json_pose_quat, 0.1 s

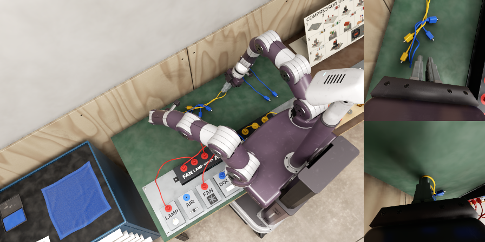R 480 -117 18, 13 56 -82, -98 21 0, 0. L 484 177 75, -5 -53 -84, -100 9 0, 13. Base. Camera -119 465 1554, 37 -17 -91, -64 -76 -12
{"right": {"position": [0.480, -0.117, 0.018], "rotation": [0.237, -0.599, 0.741, 0.189], "gripper": 0.000}, "left": {"position": [0.484, 0.177, 0.075], "rotation": [0.208, 0.647, -0.710, 0.186], "gripper": 0.013}, "base": [0.000, 0.000, 0.000]}

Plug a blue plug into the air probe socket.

{"right": {"position": [0.480, -0.117, 0.017], "gripper": 0.003}, "left": {"position": [0.496, 0.164, 0.088], "rotation": [0.211, 0.637, -0.718, 0.183]}}
